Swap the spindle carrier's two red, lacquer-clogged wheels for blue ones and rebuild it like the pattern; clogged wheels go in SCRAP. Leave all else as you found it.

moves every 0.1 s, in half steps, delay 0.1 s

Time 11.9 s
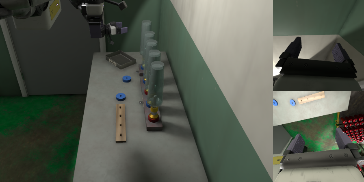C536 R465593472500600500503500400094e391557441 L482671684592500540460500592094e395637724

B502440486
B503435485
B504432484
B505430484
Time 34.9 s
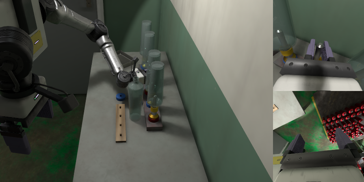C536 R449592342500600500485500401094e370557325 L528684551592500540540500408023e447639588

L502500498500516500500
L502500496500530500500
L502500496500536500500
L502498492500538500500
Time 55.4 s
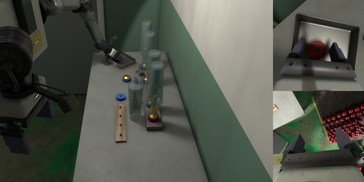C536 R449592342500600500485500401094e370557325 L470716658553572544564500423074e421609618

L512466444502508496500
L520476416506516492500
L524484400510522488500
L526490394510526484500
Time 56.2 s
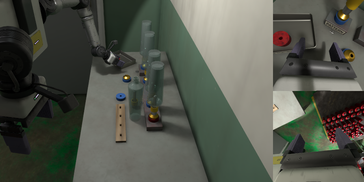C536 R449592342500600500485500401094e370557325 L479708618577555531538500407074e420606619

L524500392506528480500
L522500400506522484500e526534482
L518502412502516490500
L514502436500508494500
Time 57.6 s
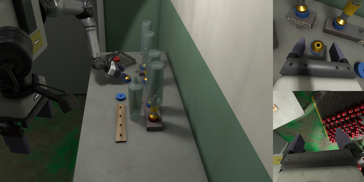C536 R449592342500600500485500401094e370557325 L487711593588544518520500402074e427617613

L520536504
L510518502502498500460
L504508502502498500460
L502504502500500500460
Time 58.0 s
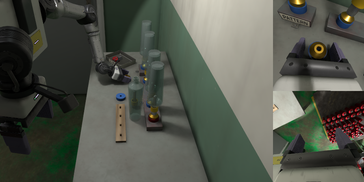C536 R449592342500600500485500401094e370557325 L492719593588544518520500402074e430623609

L502502500
L502500500500500500460
L500500498500500500460
L500500500500500500490
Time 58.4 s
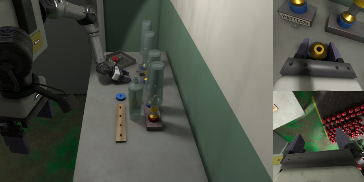C536 R449592342500600500485500401094e370557325 L492719594588544518520500402055e430624609

L500500500500500500490
L500500500500500500490
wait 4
L502486494
L506470482
L518458460500502500500
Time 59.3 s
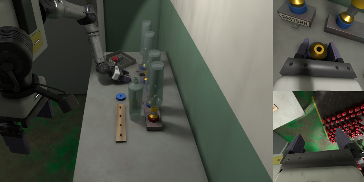C536 R449592342500600500485500401094e370557325 L493716592588544518520500402055e430622610

L530452436500506500500
L540452420500508498500e522488496
L546456416500508498500e530498488
L552460418500508500500e532498486
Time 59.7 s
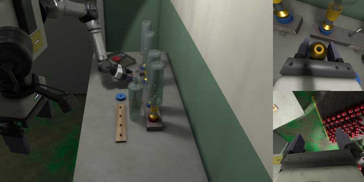C536 R449592342500600500485500401094e370557325 L499708578589544515516500401055e432619610

L554462422500508500500
L560464424500510500500
L564466426500510500500
L572468432500508500500
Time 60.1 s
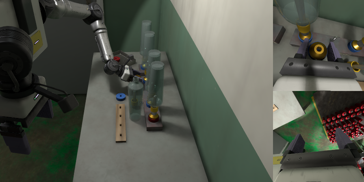C536 R449592342500600500485500401094e370557325 L513699560589544508509500400055e441620604

L572474442500506500500
L560486458
L544498474498502500500
L522508488
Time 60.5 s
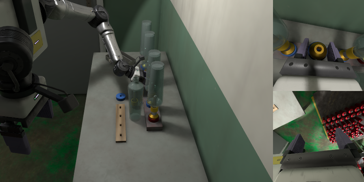C536 R449592342500600500485500401094e370557325 L525696550590544506506500400055e447622600

L508510496500502498500
L502508500
L500502500500500500500
hold
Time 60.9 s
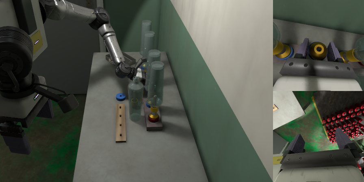C536 R449592342500600500485500401094e370557325 L527698549590543505505500400055e449624597

hold
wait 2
L500502500
L498506500
L498518500
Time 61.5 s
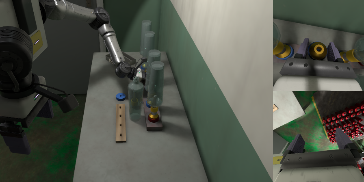C536 R449592342500600500485500401094e370557325 L527698549590544505505500400055e449624597

L500532500e508514484
L500542500
L500544500
L500540502
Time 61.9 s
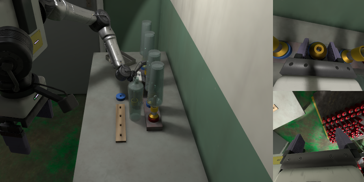C536 R449592342500600500485500401094e370557325 L527705549590544505505500400055e450628593

L500532500
L502520500
L500512500
hold
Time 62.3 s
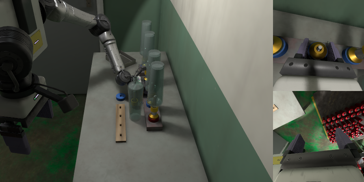C536 R449592342500600500485500401094e370557325 L527711549590544505505500400055e451631591

L500502500500500500510
L500502500500500502509
hold
hold
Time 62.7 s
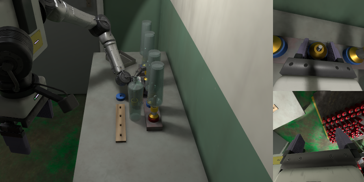C536 R449592342500600500485500401094e370557325 L527712549590543505506500400055e450632591

hold
L500502500500500500500
hold
L500500500
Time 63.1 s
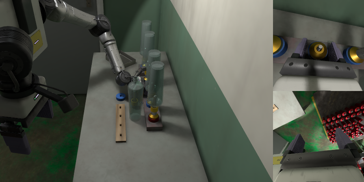C536 R449592342500600500485500401094e370557325 L527712549590544505506500400064e451632591

hold
hold
L484484500
L462464498500500498476
L440448494500500490500
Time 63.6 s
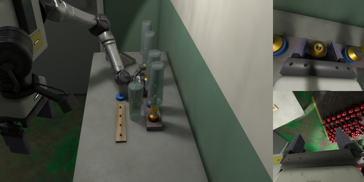C536 R449592342500600500485500401094e370557325 L523708549590543505506500400064e449630594

L424440484502500480500
L414442470502500472500e472498522
L410454456502500466500e480518504
L416476438502502462500
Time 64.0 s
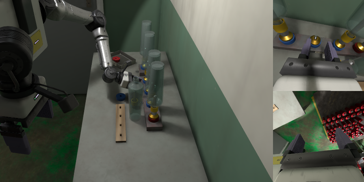C536 R449592342500600500485500401094e370557325 L508697545595529505506500400040e444628599

L422500426502502462500
L434518422500500468500
L448528426500500474500
L466526446502500484500
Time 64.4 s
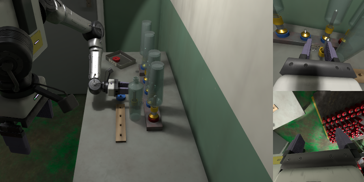C536 R449592342500600500485500401094e370557325 L492699528600503505505500400040e441644588

L482518468
L492508486500500498500
hold
L500502500
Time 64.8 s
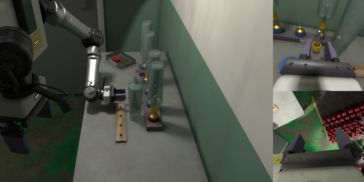C536 R449592342500600500485500401094e370557325 L489701524600500505505500400040e440648584

hold
L502500500
L514500500
L532500502e516492494
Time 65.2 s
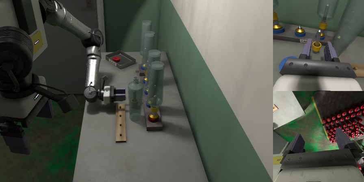C536 R449592342500600500485500401094e370557325 L489702524600500505505500400040e440649584

L556498504e526488492
L572498504
L566500504
L548500502
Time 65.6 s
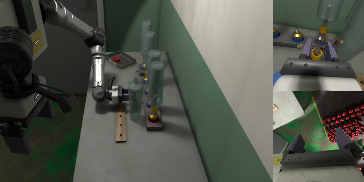C536 R449592342500600500485500401094e370557325 L502701524600500505505500400040e445647582

L528500500
L514500500500500500460
L506500502
L504500502
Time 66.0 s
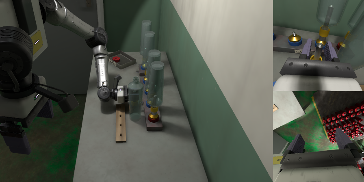C536 R449592342500600500485500401094e370557325 L507701525600500505505500400040e447646581

hold
hold
hold
hold
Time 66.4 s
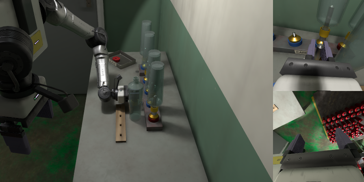C536 R449592342500600500485500401094e370557325 L508701525600500505505500400017e447646581

hold
hold
L500484504
L504462512
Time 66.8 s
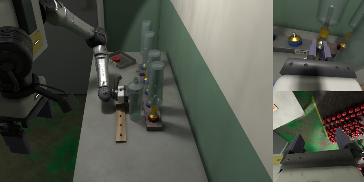C536 R449592342500600500485500401094e370557325 L508701525600500505505500400015e447646581

L518440532500496500500
L530430550500492500500e506450544
L542432562500490500500e506446544
L550438566500488498500e502450538
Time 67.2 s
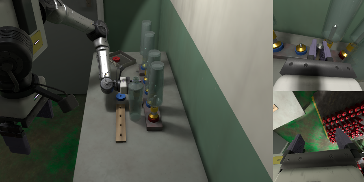C536 R449592342500600500485500401094e370557325 L513687534600501510510500400015e448636590

L556448566500488498500e502456530
L560458564500490500500
L556476554500492500500
L546494542
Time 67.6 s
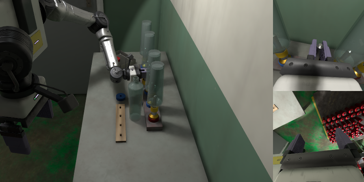C536 R449592342500600500485500401094e370557325 L524679546599500517517500401015e448629595

L526510522500498500500
L510518506
L500516498
L498510500
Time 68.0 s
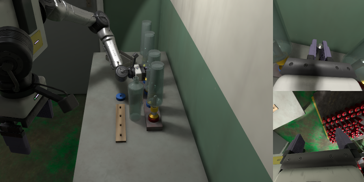C536 R449592342500600500485500401094e370557325 L529681550598500518518500402015e449628595

L500504502
hold
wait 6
L502504502
L502508502502502500500
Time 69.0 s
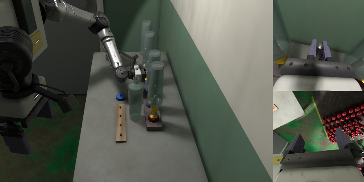C536 R449592342500600500485500401094e370557325 L529682550598500518518500402015e449629594

L500508500502512500500
L502506498500522500500
L502502498500530500500
L502500498500534500510
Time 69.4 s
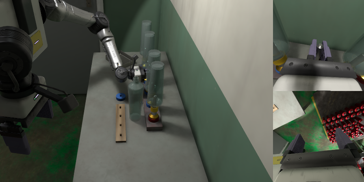C536 R449592342500600500485500401094e370557325 L529684550600500510510500400015e448629595

L502502500500522500508
hold
hold
L500500500
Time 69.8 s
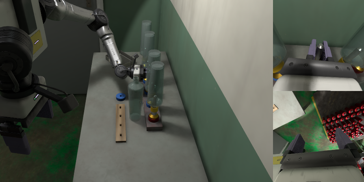C536 R449592342500600500485500401094e370557325 L529684549600500494494500400025e447626597

hold
L500500496
L498500486500498500500
L500500476500496500500
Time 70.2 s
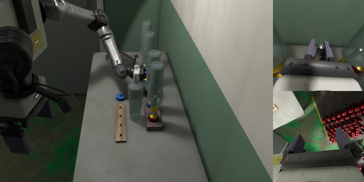C536 R449592342500600500485500401094e370557325 L529684549600500494494500400023e447627597

L510500480500494500500
L524500484500494500500
L536500486500494500500e522504480
L538500492500494500500e522500482
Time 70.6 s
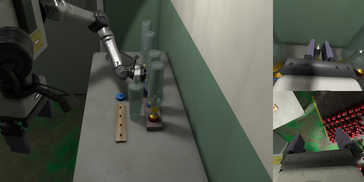C536 R449593342500600500485500401094e370557325 L531684548600500499499500400024e448628595

L524498516500494500500
L506498538500494500500
L478500538500494502500
L454500522500492502500
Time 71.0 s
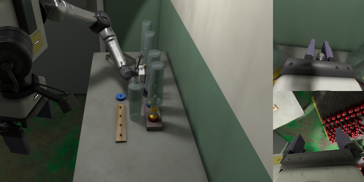C536 R449592341500600500485500401094e370557325 L535684551600500503503500400025e450627594

L438502518502492500500
L438502512502492500500
L460502490500494500500
L488502468500494500500
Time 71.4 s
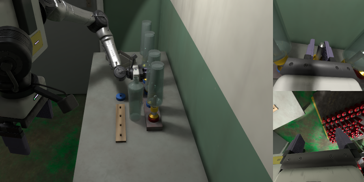C536 R449592341500600500485500401094e370557325 L525684550600500509509500400024e446628597

L520500470500494500500e524514472
L548498486500492500500e528506472
L562498496500494500500
L560498500500496500500
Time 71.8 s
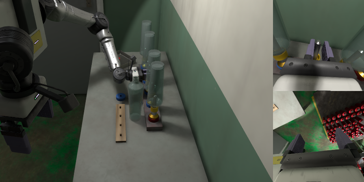C536 R449593342500600500485500401094e370557325 L527684549599500514514500401024e449630593

L536498522500496500500
L508498540500494500500
L474498534500492500500
L450500514500494500500
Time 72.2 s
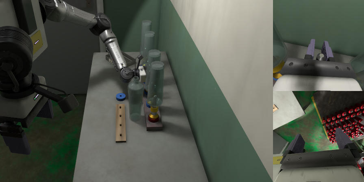C536 R449592341500600500485500401094e370557325 L535684552598500518518500402025e450630593

L436502508502494500500
L440502502502492500500
L464502484500492500500e502508492
L494502468500494500500
